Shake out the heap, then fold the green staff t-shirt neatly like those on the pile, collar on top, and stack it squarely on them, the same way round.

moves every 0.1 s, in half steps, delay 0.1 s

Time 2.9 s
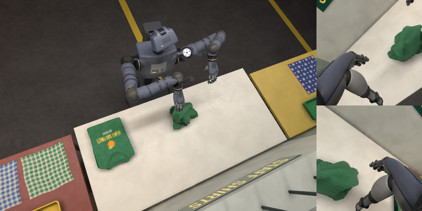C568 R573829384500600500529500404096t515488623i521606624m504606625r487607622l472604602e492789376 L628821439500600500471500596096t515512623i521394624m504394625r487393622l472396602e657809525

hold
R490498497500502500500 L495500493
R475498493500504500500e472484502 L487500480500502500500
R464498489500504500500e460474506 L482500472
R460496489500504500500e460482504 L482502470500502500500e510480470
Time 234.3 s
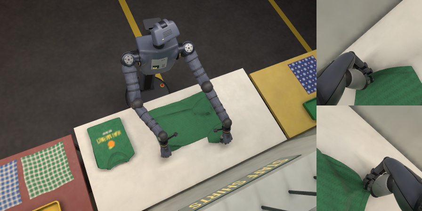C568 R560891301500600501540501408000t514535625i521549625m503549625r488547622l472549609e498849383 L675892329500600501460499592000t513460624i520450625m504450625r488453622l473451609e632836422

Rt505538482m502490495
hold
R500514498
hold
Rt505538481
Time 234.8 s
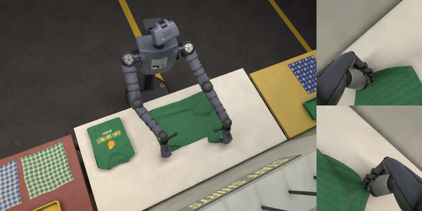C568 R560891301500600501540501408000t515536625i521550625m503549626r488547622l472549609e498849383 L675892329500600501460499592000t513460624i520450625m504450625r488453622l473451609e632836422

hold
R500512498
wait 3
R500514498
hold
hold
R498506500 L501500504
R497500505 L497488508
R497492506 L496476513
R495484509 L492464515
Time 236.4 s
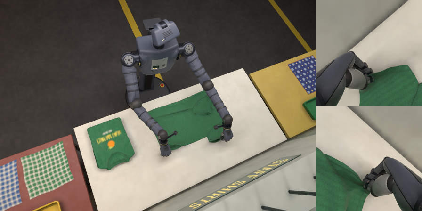C568 R559886304499600501540501408000t515536625i521550625m503549625r488547622l472549609e495851384 L672881335500600501460499592000t513460624i520450625m504450625r488453622l473451609e638844431

R492482513 L487466526
R492482515 L486464528
R494482515 L484468531
R494482515 L486468530
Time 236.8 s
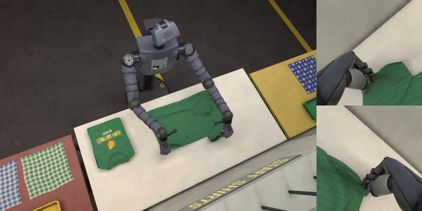C568 R557883307500600501540501408000t515536625i521550625m503549625r488547622l472549609e492852384 L670874340500600501460499592000t513460624i520450625m504450625r488453622l473451609e641847437

R492484515 L484470532
R490486518 L485470534
R491486519 L483472537
R490484518 L483472539
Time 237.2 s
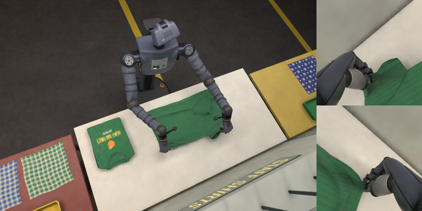C568 R555879311499600501540501408000t515536625i521550625m503549625r488547622l472549609e489854385 L666867348500600501460499592000t513460624i520450625m504450625r488453622l473451609e644850443

R490486518 L481476539
R489488520 L480478541
R489490520e480506501 L480480541
R491490519e477500497 L481484539
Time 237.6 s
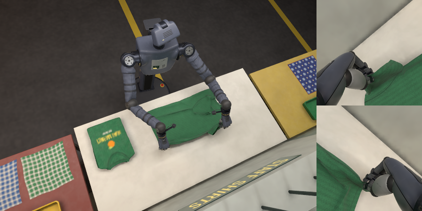C568 R553876315500600501540501408000t515536625i521550625m503549625r488547622l472549609e486856386 L662862356500600501460499592000t513460624i520450625m504450625r488453622l473451609e646852449

R494494513 L487490524
R499498504
hold
hold
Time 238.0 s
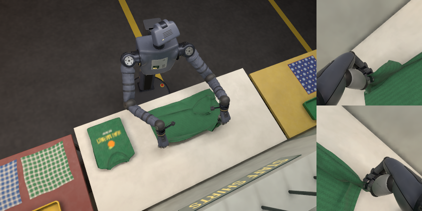C568 R552876317499600501540501408000t515536625i521550625m503549625r488547622l472549609e484856385 L660861361500600501460499592000t513460624i520450625m504450625r488453622l473451609e647852451

hold
hold
hold
R500498500
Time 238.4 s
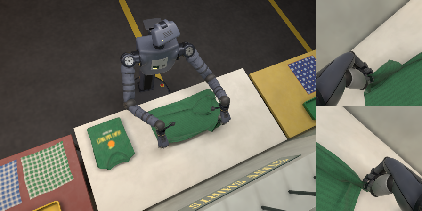C568 R552875317499600501540501408000t515536625i521550625m503549625r488547622l472549609e484856385 L660861361500600501460499592000t513460624i520450625m504450625r488453622l473451609e647852451

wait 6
R500500500
hold
R500498502 L497498505
R495490511 L489488522
R491484519 L481480539502500502500
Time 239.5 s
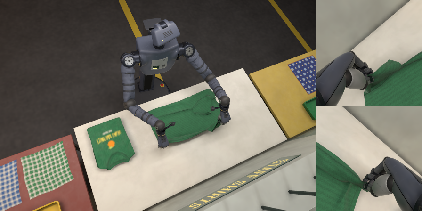C568 R552875317499600501540501408000t515536625i521550625m503549625r488547622l472549609e484856385 L660860361500600501460499592000t513460624i520450625m504450625r488453622l473451609e647853453

R487486522 L478482545505500503500
R489494522 L478488545
R489500522502500500500 L480496543506500501500
R489500522 L480500543506502503500
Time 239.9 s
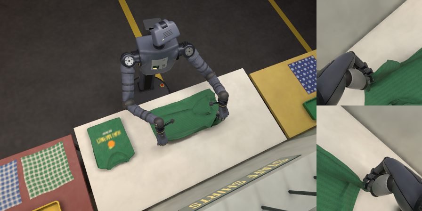C568 R550873323500600501540501408000t515536625i521550625m503549625r488547622l472549609e481858387 L655857373499600504460496592000t513460624i520450625m504450625r488453622l473451609e649854458

R489498520 L480500543506500503500
R489502522 L478504544506500503500
R491504521502500502500 L478508544506500503500
R491504519 L480510543506500503500e507504533
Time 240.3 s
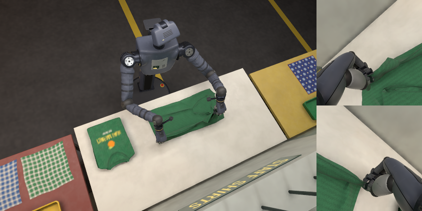C568 R548873327500600502539502408000t515536625i521550625m503549625r488547622l472549609e478860389 L651858381497600508461492592000t513460624i520450625m504450625r488453622l473451609e650856464

R491506519 L482512541e514494540
R489508520502500500500 L481514539504500501500e518488544
R489508520 L481518539506500503500e514492540
R491510519 L483520539e512490543
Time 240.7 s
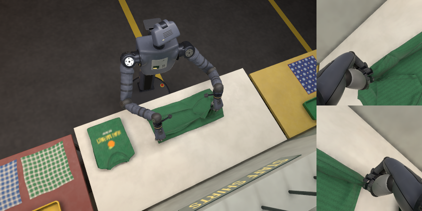C568 R545875332499600503540503408000t515536625i521550625m503549625r488547622l472549609e475862391 L646861392495599512461487591000t513460624i520450625m504450625r488453622l473451609e653854474

R492510517 L483520537505500503500e515484546
R492510517502500502500 L483522535505500503500e510488541
R492514517 L484526532504500501500e501500536
R492514515 L484526532504500501500
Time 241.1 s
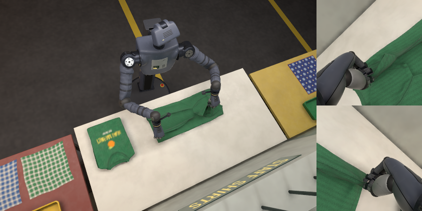C568 R544877336499600504539504408000t515536625i521550625m503549625r488547622l472549609e473865393 L642867400493599515461484591000t513459624i520450625m504450625r488453622l473451609e655852483

R492514513 L486526530504502501500
R492514515 L488528528504500501500
R494514513 L487530526504500501500
R495516511 L489530524504500501500
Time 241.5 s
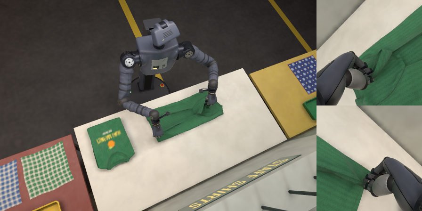C568 R542880339499600504539504408000t515536625i521550625m503549625r488547622l472549609e471867396 L639873406492598518461481590000t513459624i520450625m504450625r488453622l473451609e653854490

R495516511 L489530522
R495516511502500500500 L491530519502500502500
R495516509 L490530518502500502500
R495516507 L492532515
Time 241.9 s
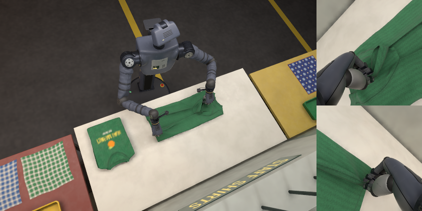C568 R541884341499600505539505408000t515536625i521550625m503549625r488547622l472549609e469869398 L637880411491598520462478590000t513459624i520450625m504450625r488453622l473451609e652855496

R497516506 L494530513502500500500
R497514505 L495526511
R498508502 L497516506
L498506502
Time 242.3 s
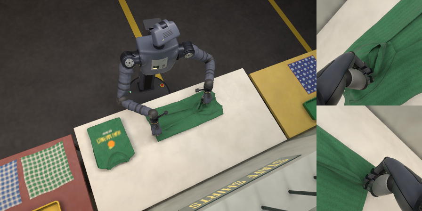C568 R540887342499600505539505408000t515536625i521550625m503549625r488547622l472549609e468870399 L636885413491597521462478590000t513459624i520450625m504450625r488453622l473451609e650856500

hold
hold
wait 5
R498500502 L501500504500500502500
R496502503 L501502510
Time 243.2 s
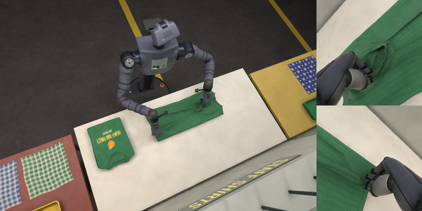C568 R540887342499600505539505408000t515536625i521550625m503549625r488547622l472549609e468870400 L636885413491597521462477590000t513459624i520450625m504450625r488453622l473451609e650856500

R494502503 L502502512502500500500
R494502503498500500500 L500502512502500500500
R496502503 L500502512
R497502505 L502502512502500502500
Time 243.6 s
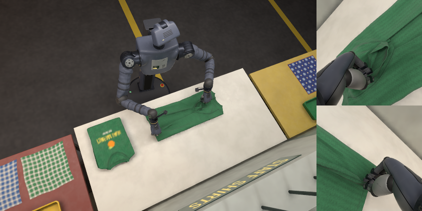C568 R539887343499600504539504408000t515536625i521550625m503549625r488547622l472549609e467870400 L636886416491597522462476589000t513459624i520450625m504450625r488453622l473451609e650855503

R495502505 L501500510
R494502503 L501502510
L499502508
R500500500498500500500
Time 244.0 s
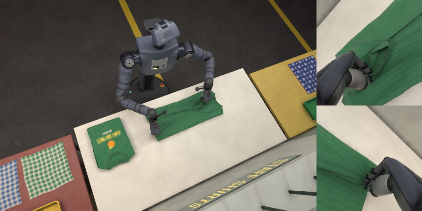C568 R539888343499600504539504408000t515536625i521550625m503549625r488547622l472549609e466871401 L637886418490597522462476589000t513459624i520450625m504450625r488453622l473451609e650855505

R500500500 L500500500
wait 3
Rt505536483i497480491m501491495r500501500 Lt506468483i499518491m501509495r500499500l499499500
Rt503521491i499493497m501501498r499508500l498508501 Lt504483492i500505497m500498498r499492501l498493501
Rt501497498i500514501m501517500r499520502l498520502 Lt502509500i501486501m500486500r499482501l496480502
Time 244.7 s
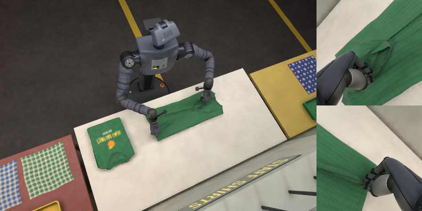C568 R539888343498600503539503408000t515536625i522550625m503549625r488547622l472549609e466871401 L637886418490597522462476589000t513459624i520450625m504450626r488453622l473450609e650855505

Rt500482500i500526500m500528502r499526501l500527500 Lt502524501i501474501m500473501r500473500l499476501
Rt500477501i499525499m501523500r500518500l502521499 Lt502528501i500477499m501477500r500481499
Rt500481501r501508498 Lt500519501i500484499r501490499l502491499
Rt500493500i499506500m501503499r501506499l501505499 Lt500506500i500495499m500496499r501494499l502494499
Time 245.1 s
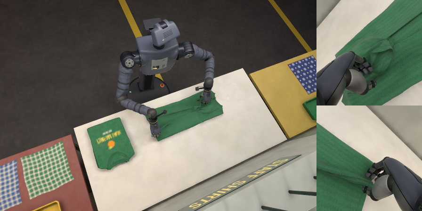C568 R539888343498600503539503408040t515520625i521574626m504575626r487571623l472576610e466871401 L637886418490597522462475589040t515480624i521426626m504425625r487428622l471426610e650855505

Rt500499500
Rt500501500i500499500 Lm500501500r500497500
hold
hold
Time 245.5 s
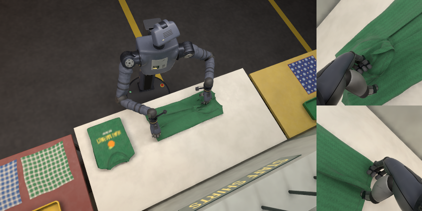C568 R539888343498600503539503408044t515517624i521576625m504576626r487576622l472579609e466871401 L637886418490597522462476589044t515483625i521424625m504424625r488423622l473422610e650855505

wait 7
R500496500 L500496500
R500484500 L498484502
R500472500 L497472505502500500500
R498468502 L497470505
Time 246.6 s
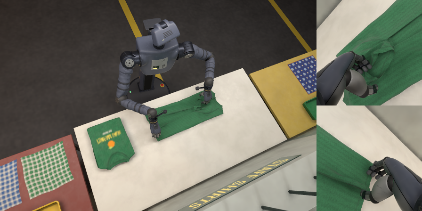C568 R539884343499600503539503408044t515517624i521576625m504576626r487576622l472579609e466870400 L636882418490597523462475589044t515483625i521424625m504424625r488423622l473422610e651854504

R498470502502502500500 L498470500502502500500
R496472503502504500500 L498472498502504502500
R495472505500506500500 L497474494502506502500
R493472507500510500500 L496474488500510500500
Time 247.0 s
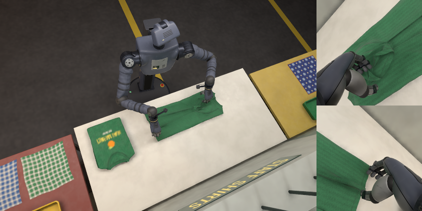C568 R538877344499600503536504407044t515517624i521576625m504576626r487576622l472579609e467868398 L636876418491596525465474590044t515483625i521424625m504424625r488423622l473422610e653852501

R487474510500512500500 L496474484500512500500
R484474512500510500500 L496476482500510500500
R483480510500510502500 L496478482500508500500
R491488505 L496488488500506500500
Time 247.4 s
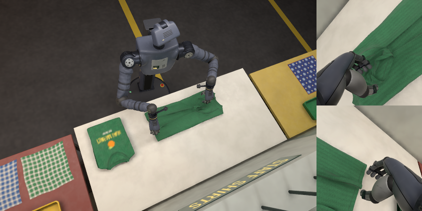C568 R535872346499600503528504404044t515517624i521576625m504576626r487576622l472579609e468868397 L635871414493597525472474592044t515483625i521424625m504424625r488423622l473422610e655850495

hold
hold
hold
L498502474502492502500
L497504448506484503500e503508433
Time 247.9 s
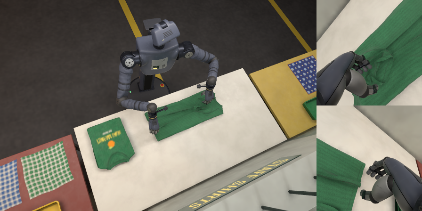C568 R535872347498600503528504404044t515517624i521576625m504576626r487576622l472579609e468868397 L635871412492596526470473592044t515483625i521424625m504424625r488423622l473422610e656850491

L498510444509480505500e504498431
L499514452509480505500e504492445
L499516464506480503500e504492457
L498518474506480503500e498502468
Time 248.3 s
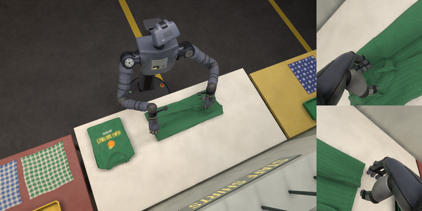C568 R535872346498600504528504404044t515517624i521576625m504576626r487576622l472579609e468868397 L634874401484594530458466584044t515483625i521424625m504424625r488423622l473422610e656849478

L500524486505484503500
L501528494502490502500
L500536500502496500500
L498542500
